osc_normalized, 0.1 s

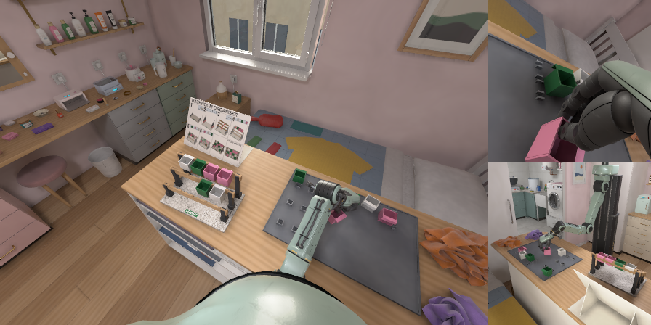R 654 -214 86, -3 -19 -98, 77 -64 10, 0, tips 19 49 149, 30 66 150, 8 66 150, -13 49 74. Base. Camera 106 27 844, 64 24 -73, 35 -94 0

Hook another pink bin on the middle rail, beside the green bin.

[-0.037, 0.133, 0.051, 0.003, 0.007, 0.104, 1.00, 0.000, 0.000, 0.000, 0.000, 0.000, 0.000, 0.000, 0.000, 0.000, 0.000, 0.003, -0.007, 0.000, 0.000, 0.000]
